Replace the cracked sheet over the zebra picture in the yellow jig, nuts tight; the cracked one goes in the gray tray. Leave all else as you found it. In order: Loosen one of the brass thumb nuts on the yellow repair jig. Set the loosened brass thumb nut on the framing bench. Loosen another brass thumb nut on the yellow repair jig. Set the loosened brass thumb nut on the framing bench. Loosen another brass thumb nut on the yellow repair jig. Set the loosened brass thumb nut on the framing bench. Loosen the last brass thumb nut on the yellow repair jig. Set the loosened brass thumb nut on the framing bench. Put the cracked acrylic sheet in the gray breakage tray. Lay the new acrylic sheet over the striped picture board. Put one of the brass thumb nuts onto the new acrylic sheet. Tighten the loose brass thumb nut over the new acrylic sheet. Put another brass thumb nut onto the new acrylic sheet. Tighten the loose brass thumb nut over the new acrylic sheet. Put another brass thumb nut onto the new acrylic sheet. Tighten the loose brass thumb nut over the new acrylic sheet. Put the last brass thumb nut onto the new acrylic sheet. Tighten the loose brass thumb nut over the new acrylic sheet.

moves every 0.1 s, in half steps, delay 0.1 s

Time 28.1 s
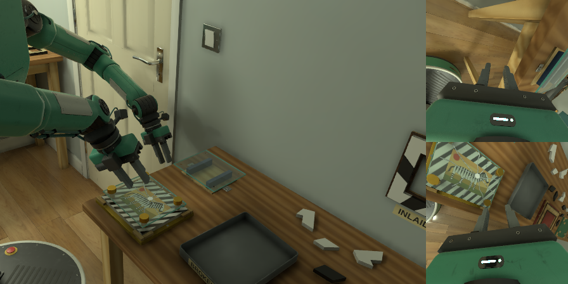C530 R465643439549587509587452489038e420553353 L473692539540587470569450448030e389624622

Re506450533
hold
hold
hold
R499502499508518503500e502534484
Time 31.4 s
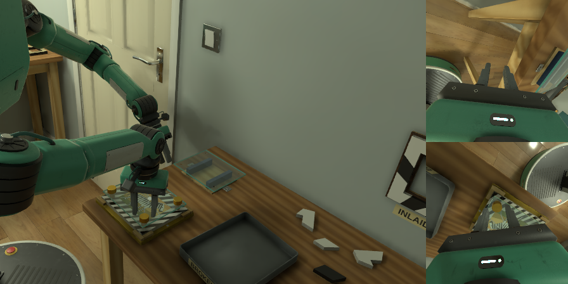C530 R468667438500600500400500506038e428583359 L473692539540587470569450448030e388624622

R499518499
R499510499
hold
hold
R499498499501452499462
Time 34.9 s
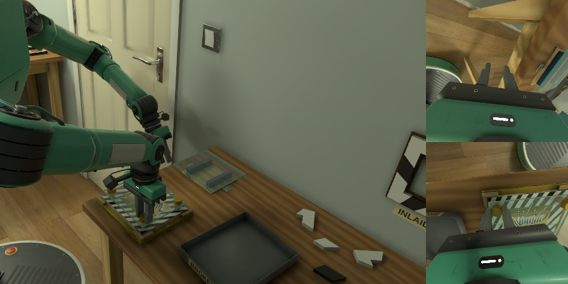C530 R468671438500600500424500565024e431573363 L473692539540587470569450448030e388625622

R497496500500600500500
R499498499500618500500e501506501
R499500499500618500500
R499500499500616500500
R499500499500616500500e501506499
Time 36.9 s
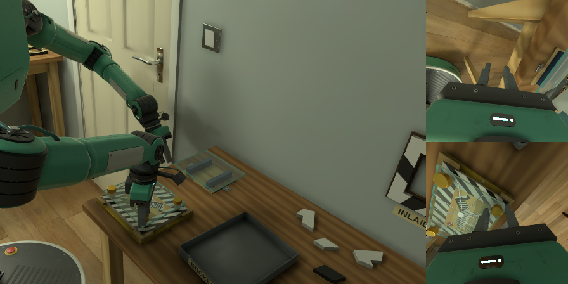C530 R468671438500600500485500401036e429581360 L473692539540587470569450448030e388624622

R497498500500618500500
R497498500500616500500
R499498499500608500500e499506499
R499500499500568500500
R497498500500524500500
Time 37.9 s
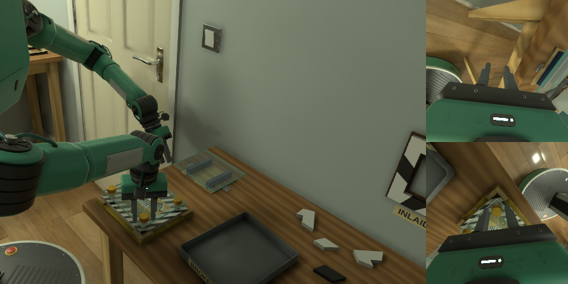C530 R468671438500600500403500474030e428583359 L473692539540587470569450448030e388624622

R497498500500386500500e504490504
R497498500500382500500
R497498500500384500500
R497498500500384500500e504488504
R497498500500382500500
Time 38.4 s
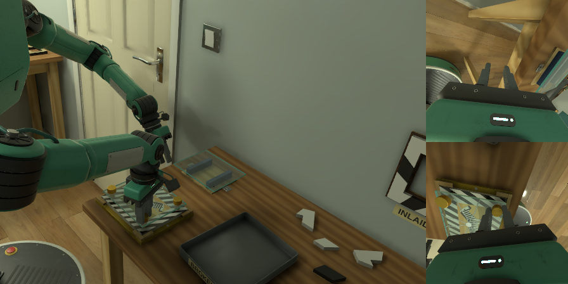C530 R468671438500600500470500405024e429581360 L473692539540587470569450448030e388624622

R497498500500382500500
R497498500501382499500e503490503
R497498500501384499500
R497498500500382500500
R497498500500382500500e505492509
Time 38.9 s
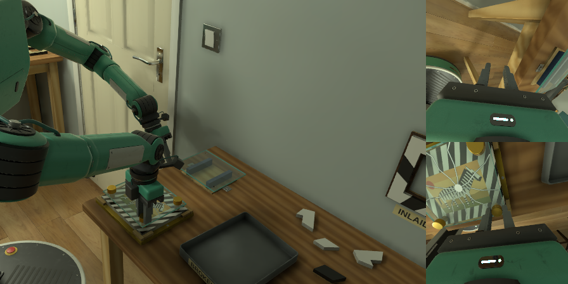C530 R468671438500600500572500431024e430578361 L473692539540587470569450448030e389625622

R497498500500382500500
R497498500500382500500
R499498501501384499500
R499498501501384499500e504490504
R499498501501382499500
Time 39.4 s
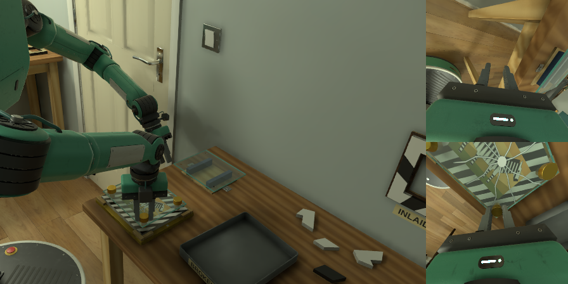C530 R468671438500600500594500534024e430577362 L473692539540587470569450448030e388624622

R500498500500382497500
R500498500500384497500
R500498500501382499500e504494507
R499498501501382499500
R499498501501384499500
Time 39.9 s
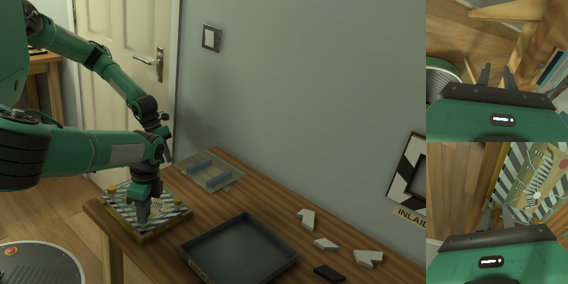C530 R468671438500600500511500599024e431574363 L473692539540587470569450448030e389624622

R497498500500382500500
R497498500500390500500e503496506 Le504502499
R499498501500432500500
R499498501500476500500
hold
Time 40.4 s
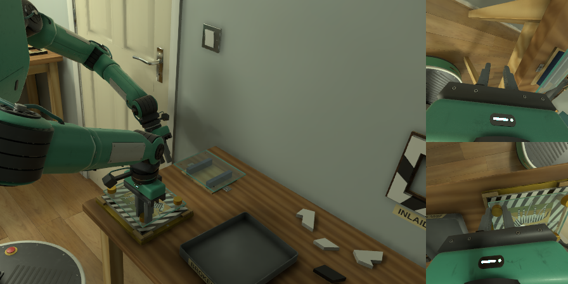C530 R468671438500600500425500566024e431573363 L473692539540587470569450448030e389624622

hold
R497498500501550499512
R497498500501600499500
R499498499500618500500e500506500
R497498497501620501500
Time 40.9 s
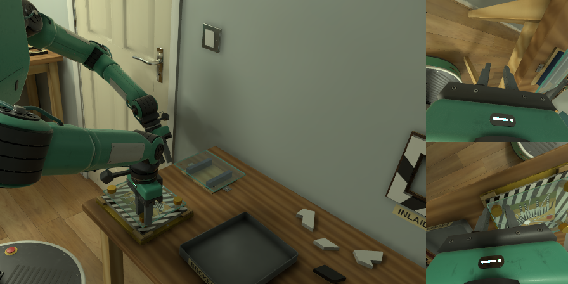C530 R468671438501600500451500587036e431574363 L473692539540587470569450448030e389624622

R499498499501618501500
R497500497500616500500e500506500
R499500499500618500500
R497498500500618500500
R497498500500616500500e500508500
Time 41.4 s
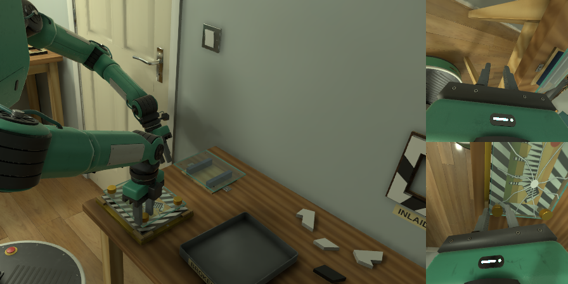C530 R468671438500600500558500582036e430575362 L473692539540587470569450448030e389624622

R499498499500616500500
R499498499500616500500e500506500
R497498500500618500500
R497498500500618500500
R497500500500618500500e500508500
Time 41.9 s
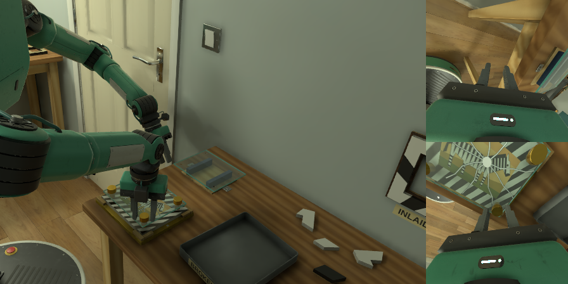C530 R468670438500600500599500485036e430577361 L473692539540587470569450448030e389624622

R499500499501618499500
R499498499501618499500
R499498499500616500500e499510499
R497498500500618500500
R497498500500618500500e499510499
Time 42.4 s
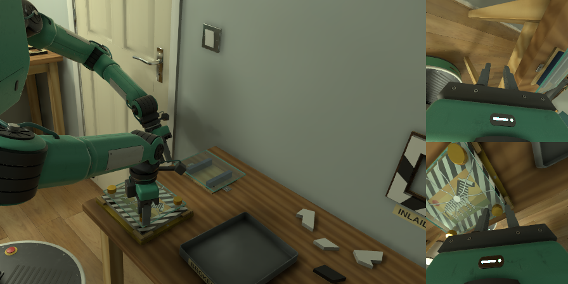C530 R468671438500600500530500405036e429579360 L473692539540587470569450448030e389624622

R499498499501618501500
R499498499500616500500e499508499
R499500499500616500500
R497500500500618500500
R499498499500610500500e499508499
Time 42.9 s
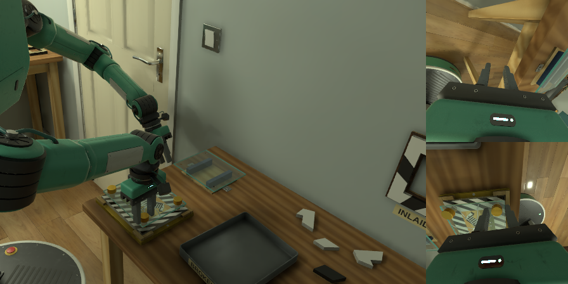C530 R468671438500600500428500431036e429582360 L473692539540587470569450448030e389624622

R499498499500568500500
hold
hold
R497498500500500500500
hold
R499498499
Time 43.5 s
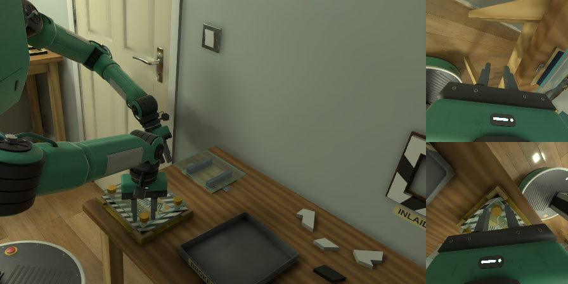C530 R468671438500600500403500477036e428583359 L473692539540587470569450448030e389624622

R499498499500492500464
R499498499500450500500
R499498499500406500500
R497498500500386500500e504488504
R497498500500384500500
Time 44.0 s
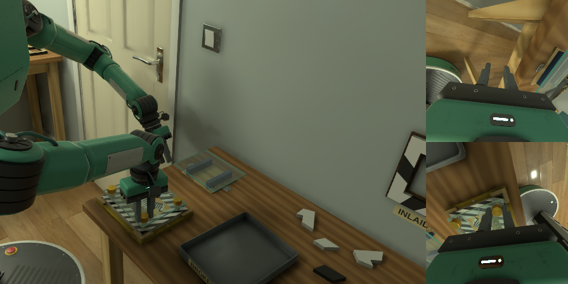C530 R468671438500600500424500435024e428583360 L473692539540587470569450448030e389624622

R497498500500384500500
R497498500500382500500e504488504
R497498500500382500500
R497498500501382499500
R497498500501384499500e503490503
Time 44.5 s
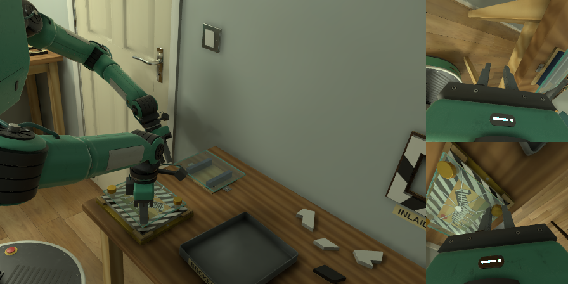C530 R468671438500600500525500403024e429579361 L473692539540587470569450448030e389624622

R497498500500384500500
R497498500500382500500
R497498500500382500500
R497498500501382499500e504494507
R497498500501384499500
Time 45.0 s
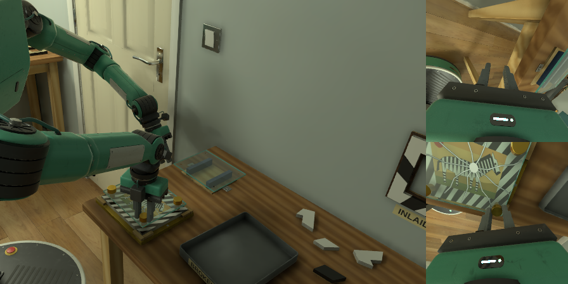C530 R468670438500600500598500480024e430578361 L473692539540587470569450448030e389625622

R497498500501382499500
R497498500500382500500e504492504
R497498500500384497500
R497498500500382497500
R497498500500382500500
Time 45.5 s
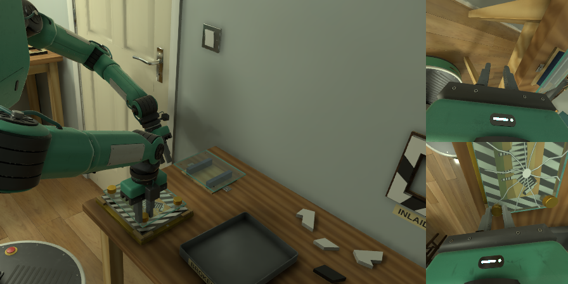C530 R468670438500600500562500579024e430575362 L473692539540587470569450448030e389624622

R497498500500382500500e504494507
R497498500500384500500
R497498500500382500500
R497498500500382500500e501494501
R497498500500390500500
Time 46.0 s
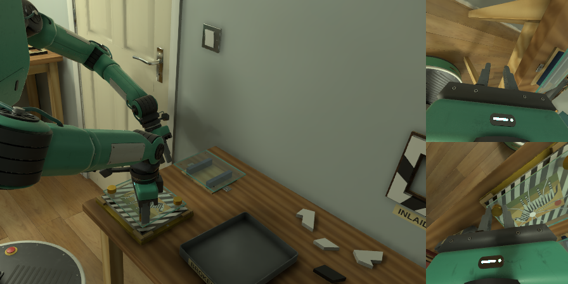C530 R468670438500600500456500590024e431574362 L473692539540587470569450448030e389624622

R497498500500432500500
hold
hold
R499498499500500500500
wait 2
R497498497500550500512
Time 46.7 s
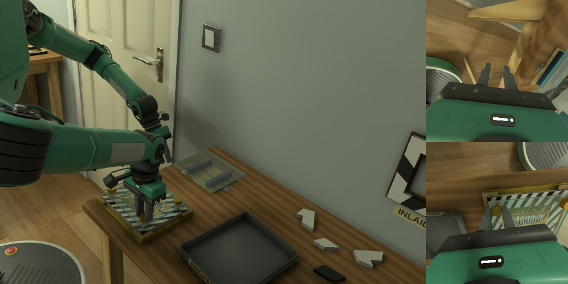C530 R468670438500600500424500565024e431573363 L473692539540587470569450448030e389624622

R497498497500600500500e500500500
R496498498500616500500
R497498500500616500500
R499500499500616500500
R499500499500618500500e500508497
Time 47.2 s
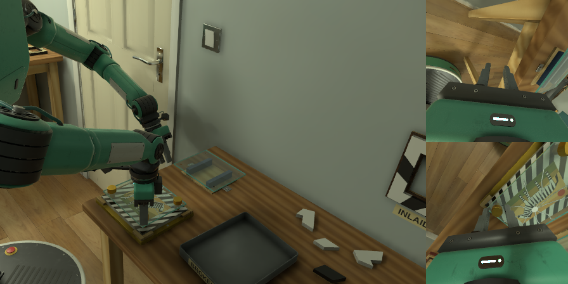C530 R468670438500600500494500600036e431574362 L473692539540587470569450448030e389624622

R499498499500618500500
R499496499500618500500
R497498500500618500500e501504501
R497500500501616499500
R499498501501616499500
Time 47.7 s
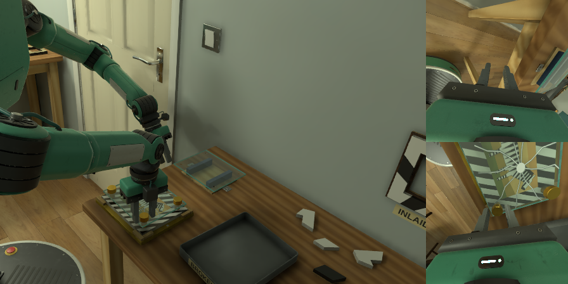C530 R468670438500600500587500549036e430576362 L473692539540587470569450448030e389624622

R499498499500618500500
R499498499501618501500e500506500
R497498500501616501500
R497498500500616500500
R497500500500618500500
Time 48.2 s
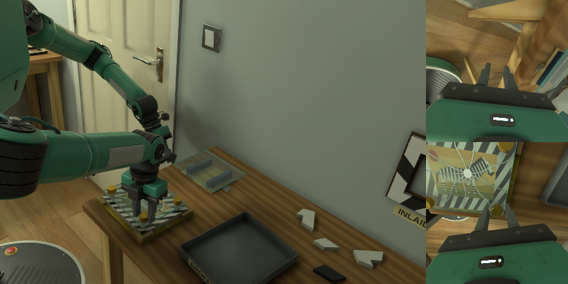C530 R468670438500600501583500444036e430577361 L473692539540587470569450448030e389624622

R499498499500618500500e499510499
R499498499500616500500
R499500499500618500500e500506500
R499500499500616500500
R499498499500616500500
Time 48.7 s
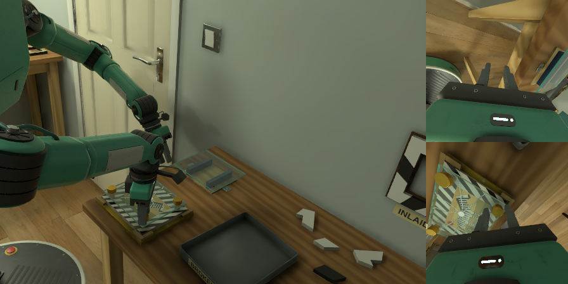C530 R468671438500600500486500401036e429580360 L473692539540587470569450448030e389624622

R497498500500618500500
R497498500500618500500e499508499
R499498499501608501500
R499498499500568500500
R499500499500524500500
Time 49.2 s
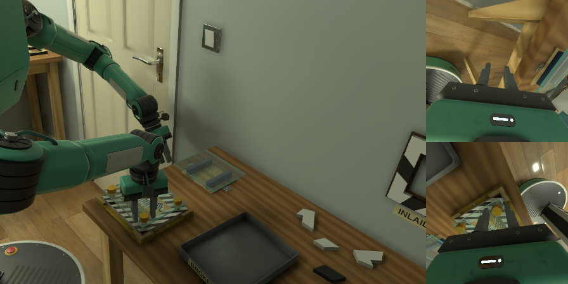C530 R468670438500600500406500467036e428583359 L473692539540587470569450448030e389624622

hold
R497498500
R497498500500490500464
R499498499500450500500
R499498499500406500500e504488504
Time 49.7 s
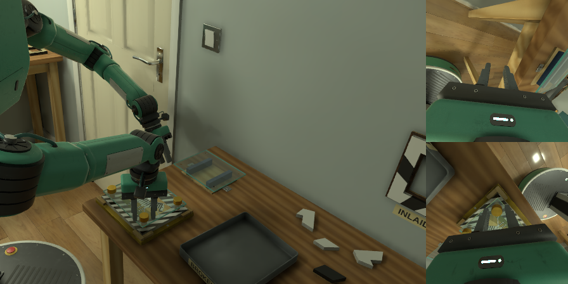C530 R468670438500600500403500474036e428583359 L473692539540587470569450448030e389624622

R499498499499386499500
R499498499499384499500
R499498499500384500500e504488504
R499498499501382499500
R499498499501382499500
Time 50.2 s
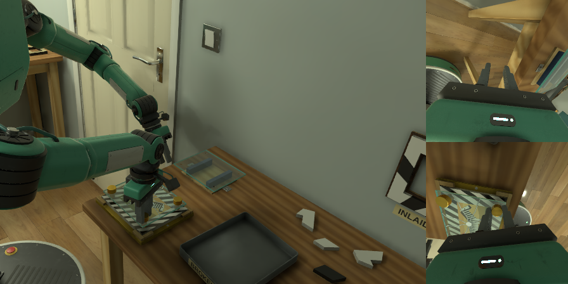C530 R468670438500600500470500405024e429580360 L473692539540587470569450448030e389624622

R499498499500384500500
R497498500500384500500e504488504
R499498501501382499500
R497498500500382500500
R497498500500382500500e504494507
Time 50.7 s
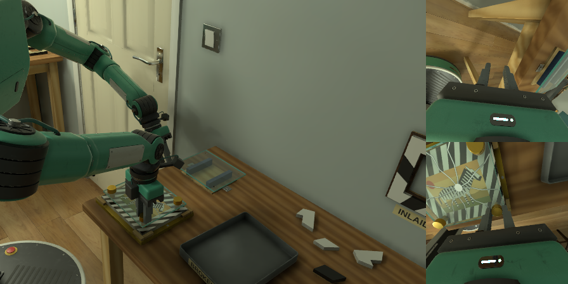C530 R468670438500600500572500431024e430578361 L473692539540587470569450448030e389625622

R497498500501382499500
R497498500501382499500
R497498500500382500500e504492504
R497498500500384500500
R497498500500384500500
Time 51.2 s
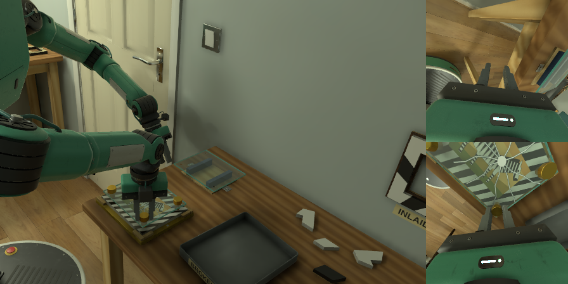C530 R468670438500600500594500534024e430576362 L473692539540587470569450448030e389624622

R496498498500382500500e501492504
R496498498500382500500
R497498500500384500500
R497498500500382500500e501496501
R497496500500382500500
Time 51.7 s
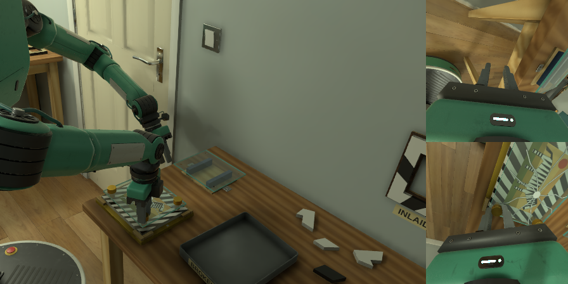C530 R468670438500600500511500599024e431574362 L473692539540587470569450448030e389624622

R497498500500382500500
R497498497500390500500e501494504 Le504502499
R497492497500432500500
R497488500
hold
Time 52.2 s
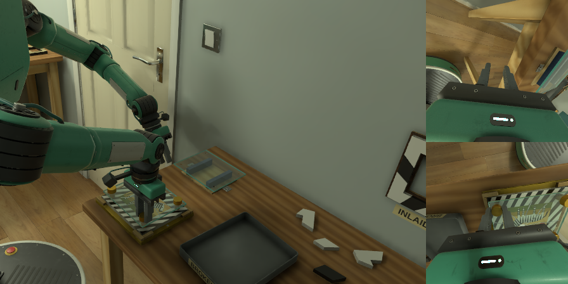C530 R468670438500600500425500566024e431572363 L473692539540587470569450448030e389624622

R499496499501500499500
hold
hold
hold
R497482500
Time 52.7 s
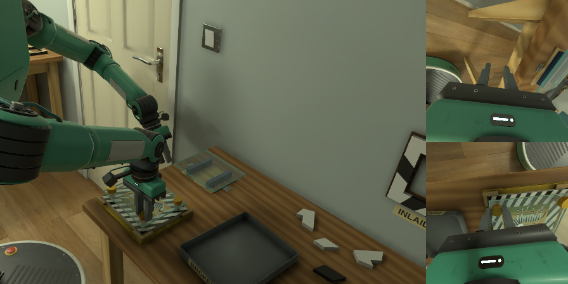C530 R468669438500600501424500565024e431572362 L473692539540587470569450448030e389624622

R500466503500502497500
R511460514510516488500
R525462532522534476500
R541464552533554468500
R554466568542570466500
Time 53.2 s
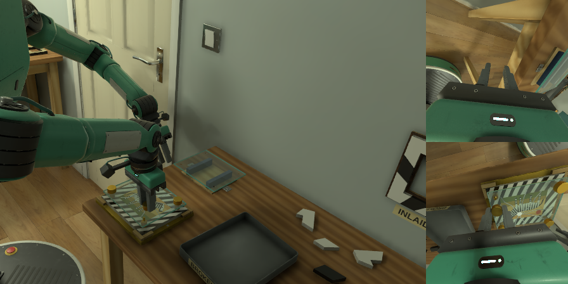C530 R471661442510599508433501574024e429569360 L473692539540587470569450448030e389624622

R562476582547580477500
R564492588547588494500
R563512586535592514500
R557528583520592533500
R546544575503586547500
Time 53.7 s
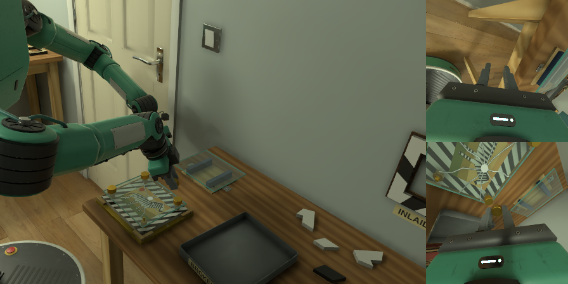C530 R488658463535591523503474596024e434580368 L473692539540587470569450448030e389624622

R535554563490576554500
R523552547485560548500
R512548533484542535500
R502548514490522518500
R500548503497508506500
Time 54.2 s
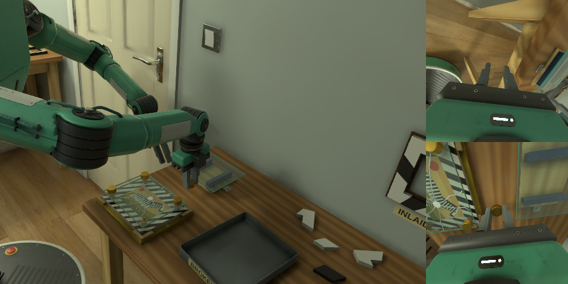C530 R497672479503600501568497573024e444591403 L473692539540587470569450448030e389624622

R499536499
R497522497500500500500
R499510499
hold
hold
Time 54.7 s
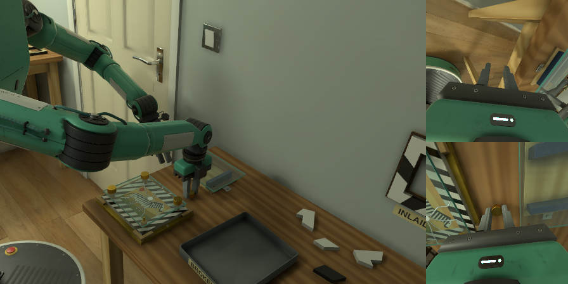C530 R498681479500600499571501571024e444597408 L473692539540587470569450448030e389624622

hold
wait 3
R497500497
R497504497
R499506499
R497506500
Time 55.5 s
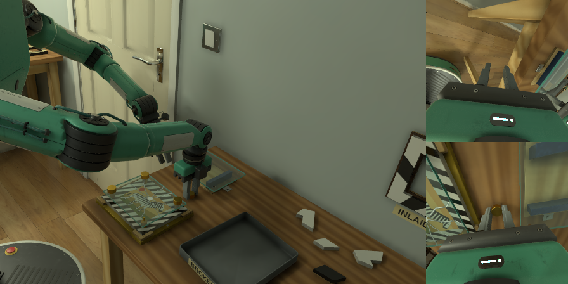C530 R498682479500600499571500571024e444597408 L473692539540587470569450448030e389624622

hold
R499498499
R497498497
hold
hold
hold
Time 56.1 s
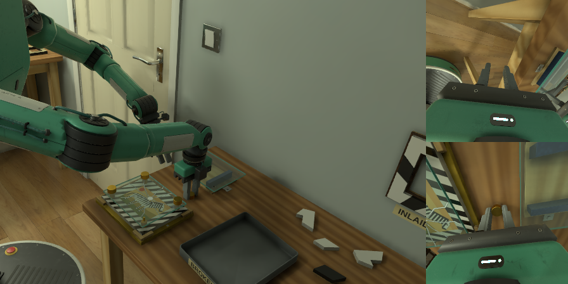C530 R498682479500600499571500571024e444597409 L473692539540587470569450448030e389624622

hold
R497498500500500500514
hold
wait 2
R497494497
R497476497
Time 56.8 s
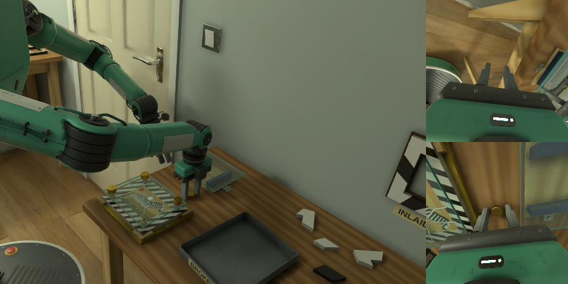C530 R498682479500600499571501571038e444597409 L473692539540587470569450448030e389624622

R496456498503506500500
R486452497511526500500
R475456497520546503500
R463458496528568506500
R458454496534586509500
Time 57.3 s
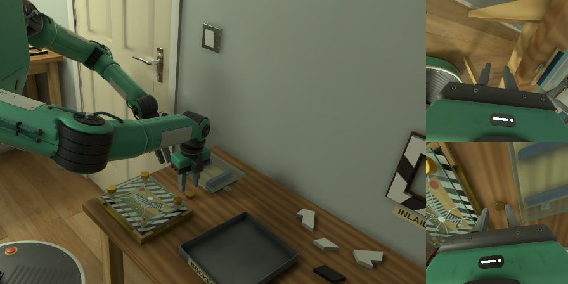C530 R495673479500600507583496556038e444594400 L473692539540587470569450448030e389624622

R452456493534592512500
R449460493532594519500
R446466493530594526500
R448470492526594530500
R446474490522594534500
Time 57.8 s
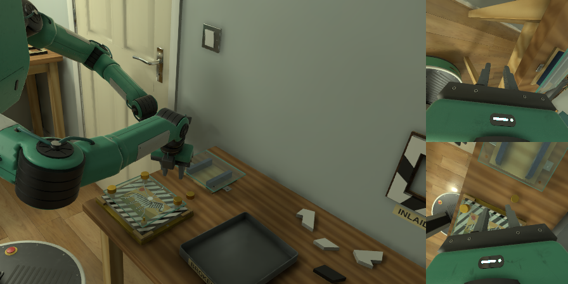C530 R482662478505593536596505473038e436596377 L473692539540587470569450448030e389624622

R445478489519592540500
R442482486513592543500
R442486483507594543500e482502473
R444492484502594542500e486500477
R442496483498592544500e492504488
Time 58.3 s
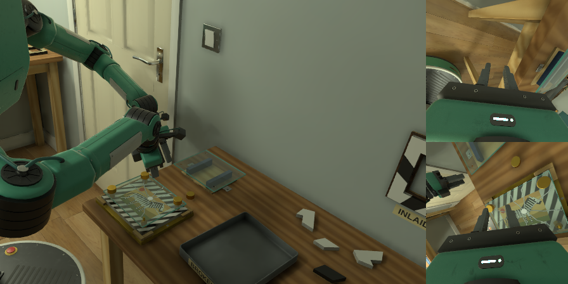C530 R467656475508590543533539414038e429598364 L473692539540587470569450448030e389624622

R441500482490592542500e497506497
R442502480485594539500e504502507
R442510480479594533500
R444516479475594529500
R447522479470588523500
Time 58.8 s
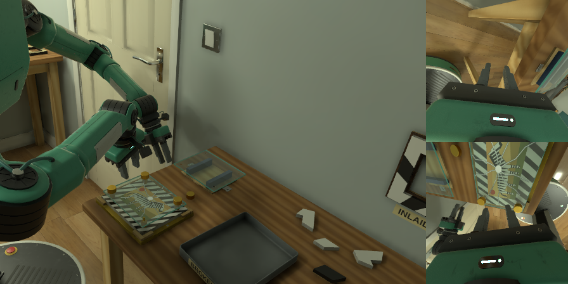C530 R452657470507596527442526423038e428599364 L473692539540587470569450448030e389624622

R452524479470578518500
R465522484476558512500
R476520490486536508500
R486522494493520504500
R494524497497508503500
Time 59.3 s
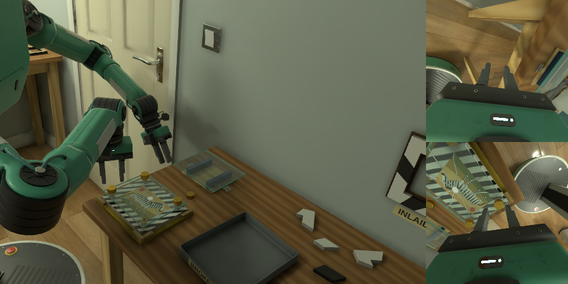C530 R441663466501600502405501470038e431604372 L473692539540587470569450448030e389624622

R497514497499502501500
R499504499
hold
hold
hold
R497508500e501498501
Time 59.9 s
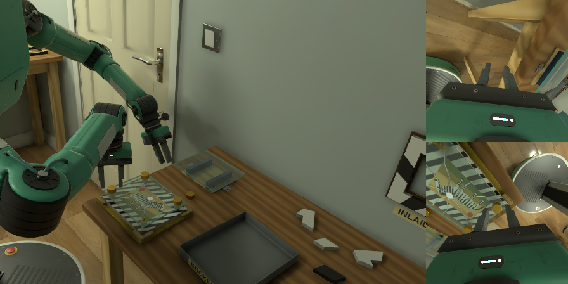C530 R441667465500600500403500474038e431606373 L473692539540587470569450448030e389624622

R497516503
R499518501
R499518499
hold
R499502499
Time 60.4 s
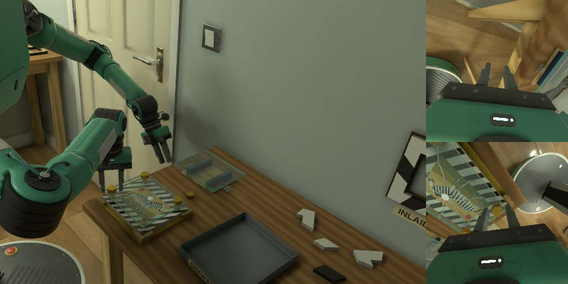C530 R441671466500600500404500474038e431607374 L473692539540587470569450448030e389624622

hold
hold
R496498498500452500462
R496498498500402500500
R499498499501386499500e514462503
R500498500501386499500
